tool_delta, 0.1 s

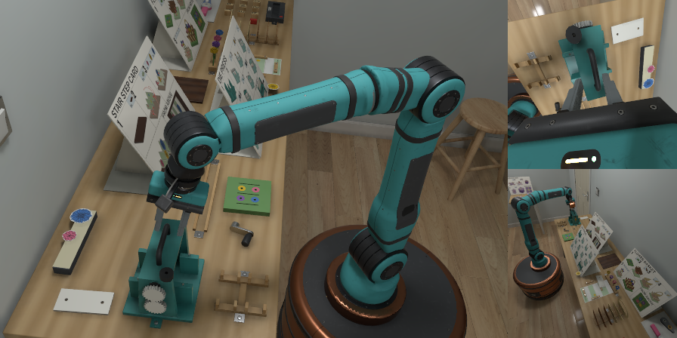R -108 774 676, -19 98 -7, -98 -19 6, 36. Camera 1783, 6 66 75, 100 -9 0

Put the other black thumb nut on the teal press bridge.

R434506492486503497503
